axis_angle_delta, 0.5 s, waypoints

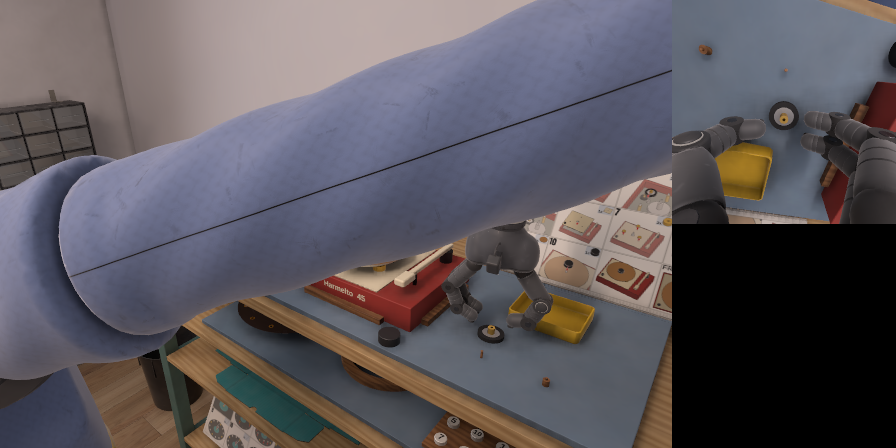R 698 -420 44, 0 1 -100, -16 99 1, 43, tips 0 -33 159, 15 33 161, -15 32 160. Base. Camera 29 -657 506, 69 61 -39, 65 -76 -3

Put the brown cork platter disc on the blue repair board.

position: 0.6 5.1 8.0; rotation: 0.11 -0.09 -0.99 2.0; gripper: 4.3; thumb: 0.0 0.0 0.0; index: 0.0 -0.1 0.0; middle: 0.0 0.1 0.0
base: 0.0 0.0 0.0
